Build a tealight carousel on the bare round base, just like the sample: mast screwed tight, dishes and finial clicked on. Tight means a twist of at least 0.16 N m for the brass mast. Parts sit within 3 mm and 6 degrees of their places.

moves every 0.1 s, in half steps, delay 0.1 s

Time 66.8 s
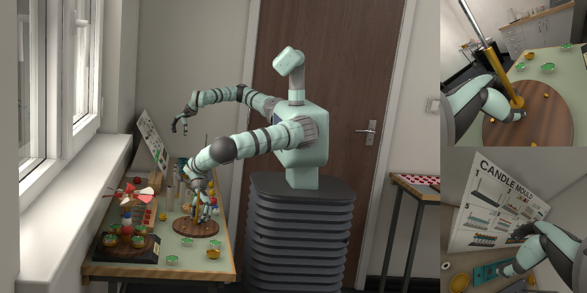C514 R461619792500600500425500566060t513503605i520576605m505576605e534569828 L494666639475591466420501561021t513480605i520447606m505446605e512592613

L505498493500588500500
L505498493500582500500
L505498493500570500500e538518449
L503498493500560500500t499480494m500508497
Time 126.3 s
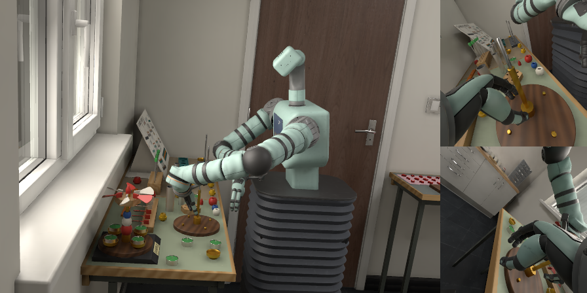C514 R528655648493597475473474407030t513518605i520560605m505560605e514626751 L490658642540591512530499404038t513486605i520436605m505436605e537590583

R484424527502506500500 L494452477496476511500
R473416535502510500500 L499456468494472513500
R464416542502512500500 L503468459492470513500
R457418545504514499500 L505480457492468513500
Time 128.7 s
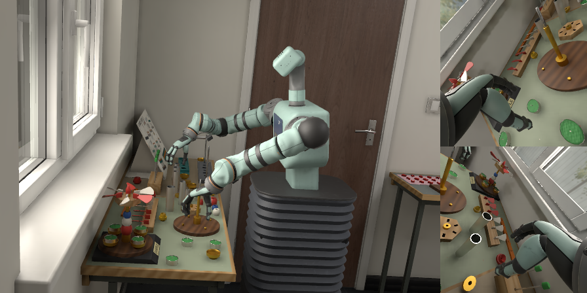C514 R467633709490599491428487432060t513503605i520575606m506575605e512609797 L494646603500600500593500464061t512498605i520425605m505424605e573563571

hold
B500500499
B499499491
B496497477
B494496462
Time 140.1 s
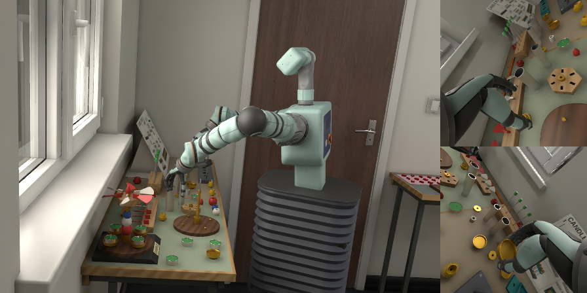C514 R488634764500600500407500462039t513511605i520563605m505563605e561605825 L471646656500600500571500430061t512498605i520425605m505424605e531563595

B497512515
B493523531
B489534545
B486542557
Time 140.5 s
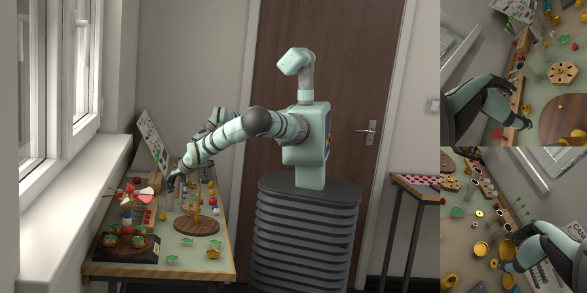C514 R486634759500600499409500459039t513511605i520563605m505563605e555605818 L473646650500600499573499432061t512498605i520424605m505424605e536563586

B483548564
B483550567
B483548565
B485543559
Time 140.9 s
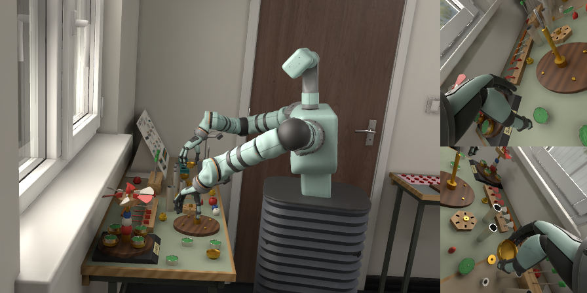C514 R480634708500600500419500441039t513511605i520563605m505563605e536605785 L489646599500600500586500449061t512498605i520424605m505424605e562563554

B488536549
Rt499510499i499496499 B491526536
B495515520
hold
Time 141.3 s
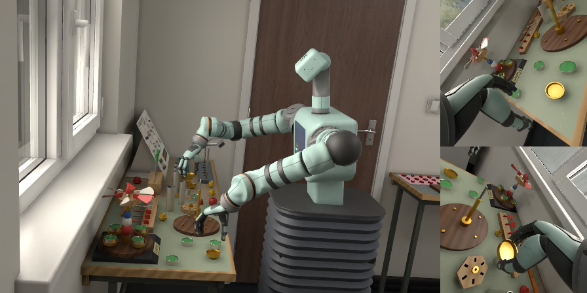C514 R482634672500600500429500429039t513511605i520563605m505563605e525605757 L508646565500600500593500462061t512498605i520424605m505424605e586563533

hold
hold
hold
hold
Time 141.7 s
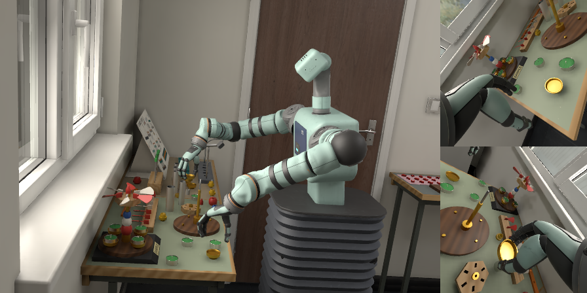C514 R482634671500600500430500429039t512511605i519562605m505563605e525605755 L509646564500600500593500463061t512498605i520424605m505424605e588563531

hold
hold
hold
hold
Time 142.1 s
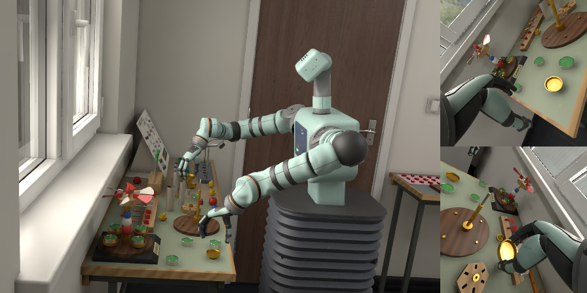C514 R482634670500600500430500429039t512511605i519562605m505563605e524605754 L509646563500600500593500464061t512498605i520424605m505424605e588563531

R517502505500496500500
R535508504500492500500
R553512502500488500500
R568516497500482500500
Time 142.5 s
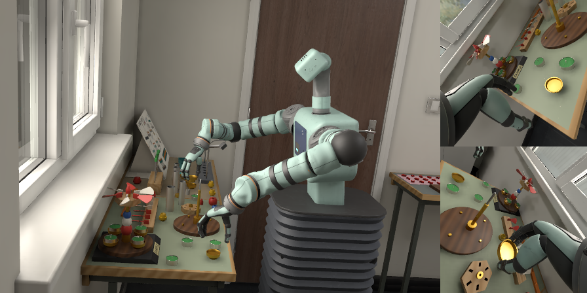C514 R485635670500600500432500426039t512511605i519562605m505563605e526606756 L509646564500600500593500463061t512498605i520424605m505424605e588563531

R577520486500474500500
R579522473500468500500t500512499m501492498
R569526461500466498500t500514498i500495499
R553534453500466498500
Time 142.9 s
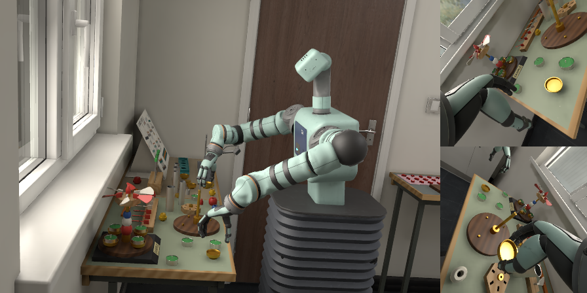C514 R501640667499600500447500415039t512511605i519562605m505562605e529610758 L509646564500600500593500463061t512498605i520424605m505424605e588563531

R530548449500468500500
R510560448500470500500
R494562461498474500500t501514498
R484556474498480500500
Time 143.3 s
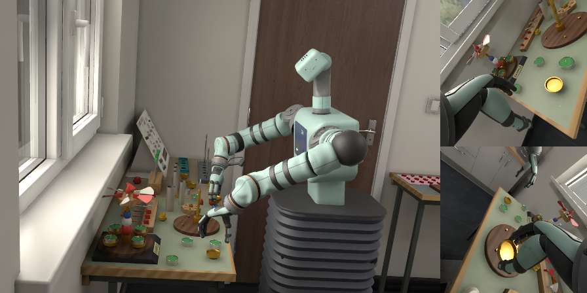C514 R509651655500600501470501405039t512511604i520562605m506563605e528617749 L509646564500600500593500463061t512498605i520424605m505424605e588563531

R486542488500486500500
R491526495500492500500
R498512498t501512499i499496500m499492498
R500502502t501510499i499497500m499493498
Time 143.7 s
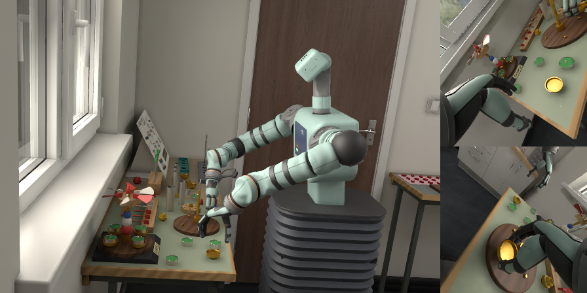C514 R506661651500600501481501402039t512511604i520562605m506563605e529621744 L509646564500600500593500463061t512498605i520424605m505424605e588563531

hold
hold
R502496502498500502500
R504498499499500508500e508512497
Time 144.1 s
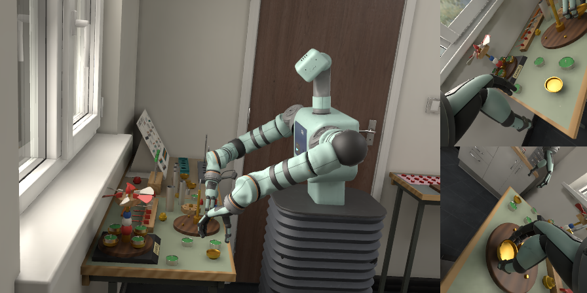C514 R505662651500600500482500402039t513511605i520563605m505563605e529621744 L509646564500600500593500463061t512498605i520424605m505424605e588563531

R506500497500500514500
R506504497
R502506500501500504500
R502508502
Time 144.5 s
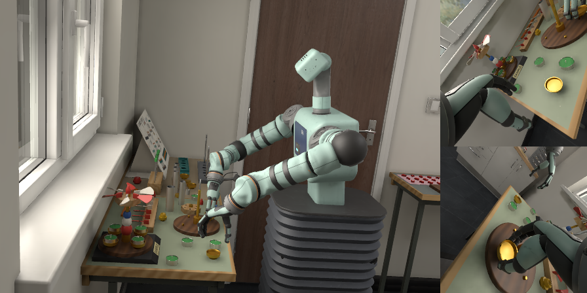C514 R506663651494600500482499402039t513511605i520563605m505563605e531624744 L509646564500600500593500463061t512498605i520424605m505424605e588563531

R502508502
hold
hold
hold
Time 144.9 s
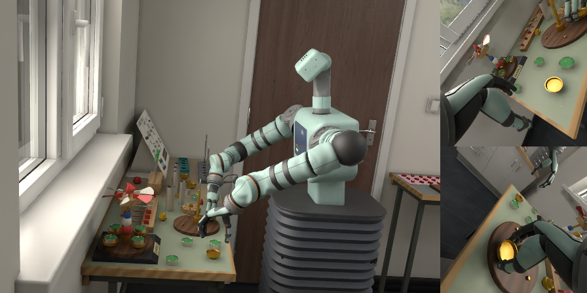C514 R506665650493600500482499402039t513511605i520563605m505563605e532625744 L509646564500600500593500463061t512498605i520424605m505424605e588563531

R502498502t500505500i500498500m500497499
Rt501500500i500499500m500499500
Rt500499500i500501500m500501500
Rt500499500i500502500m500502500
Rt500498500i500503500m500502500
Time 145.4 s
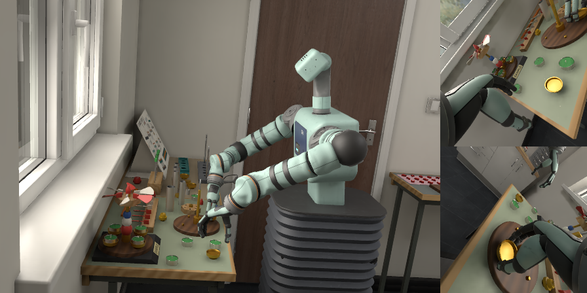C514 R506665650493600500482499402042t513509605i520563606m505563605e532625744 L509646564500600500593500463061t512498605i520424605m505424605e588563531

Rt500497500i500503500m500503500
Rt500496500i500507500m500507500
Rt500498500
Rt499500500
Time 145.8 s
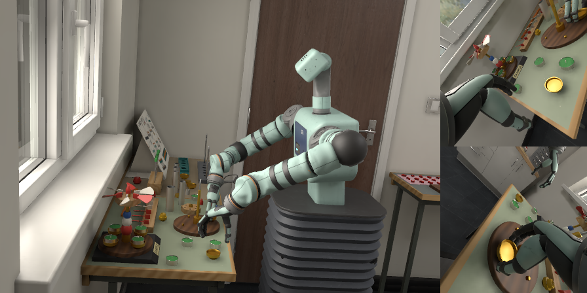C514 R506665650493600500482499402049t513506605i520567606m505567605e532625744 L509646564500600500593500463061t512498605i520424605m505424605e588563531

hold
R500492502500500498500t500501500
R500486502499500494500t500501500
R501482504499500492500
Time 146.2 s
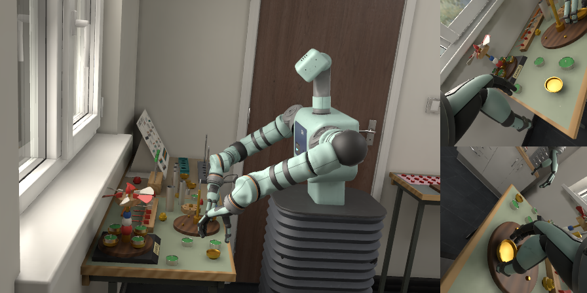C514 R506665650494600500482499402053t513506605i520571606m506571605e531624744 L509646564500600500593500463061t512498605i520424605m505424605e588563531

R501482504498500490500
R500486502
R500492502500500498500
hold
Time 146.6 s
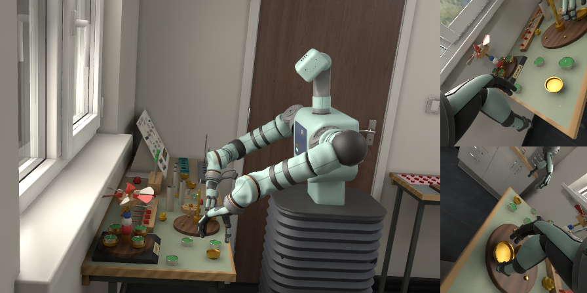C514 R506662651499600500482500402052t513507605i520571606m506572605e530622744 L509646564500600500593500463061t512498605i520424605m505424605e588563531

hold
Rt500505500i500495500m500494500
Rt500511500i500490500m500489500
Rt500511500i500489500m500488500
Rt500511500i500488500m500488500
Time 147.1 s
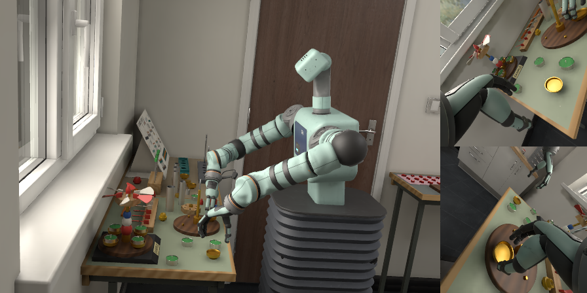C514 R506662651500600500482500402043t513511605i520567606m506566605e530622744 L509646564500600500593500463061t512498605i520424605m505424605e588563531

Rt500511500i500489500m500490500
Rt500509500i500494500m500495500
Rt500504500i500496500m500496500
Rt500501499i500497499
